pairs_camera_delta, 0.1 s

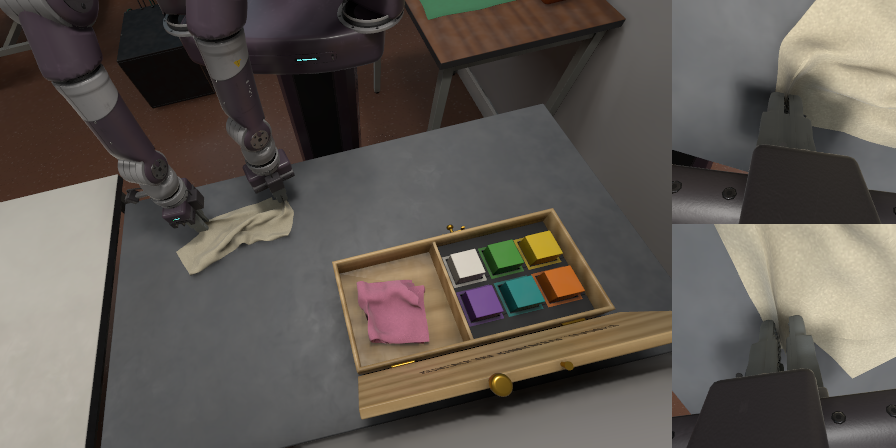R -327 -1 812, 12 47 87, 18 86 -49, 10. L -135 -71 814, 11 46 88, -89 44 -11, 2. Base. Camera 1475, -10 -46 -88

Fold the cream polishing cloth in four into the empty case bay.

R: position x=+0 y=+1 z=+3 rotation rx=+0.5 ry=+0.0 rz=+0.5 grip=-5 | L: position x=+0 y=+0 z=+0 grip=-2 | base forward=+0 left=+0 turn_left=+0.0
